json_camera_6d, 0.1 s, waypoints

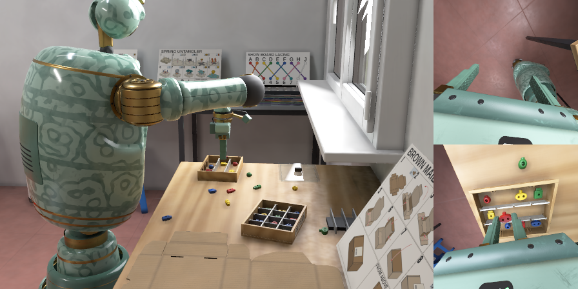R 23 35 1660, 1 96 29, -6 29 -96, 25. L -335 -96 1864, 1 96 29, 57 23 -79, 110. Base. Camera 574, -1 -96 -29
{"right": {"position": [0.023, 0.035, 1.660], "rotation": [0.998, 0.009, -0.063, -0.063, 0.290, -0.955], "gripper": 0.025}, "left": {"position": [-0.335, -0.096, 1.864], "rotation": [0.823, -0.172, 0.541, 0.568, 0.231, -0.790], "gripper": 0.110}, "base": [0.000, 0.000, 0.000]}

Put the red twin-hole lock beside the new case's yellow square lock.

{"right": {"position": [0.017, 0.040, 1.662], "rotation": [0.987, 0.037, -0.156, -0.160, 0.287, -0.945], "gripper": 0.021}, "left": {"position": [-0.335, -0.096, 1.863], "rotation": [0.823, -0.173, 0.541, 0.568, 0.231, -0.790], "gripper": 0.110}, "base": [0.000, 0.000, 0.000]}
